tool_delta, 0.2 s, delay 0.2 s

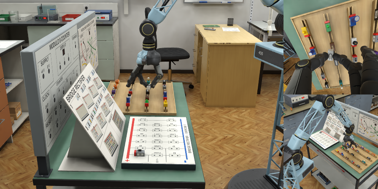R 34 527 1552, 1 100 0, -95 1 31, 10, tips 0 -18 175, 30 100 175, 0 15 176, -30 100 175. Camera 630, 0 35 94, 100 1 0

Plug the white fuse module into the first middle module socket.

R599464500501501530490t500534481i500500500m500451467r500500500
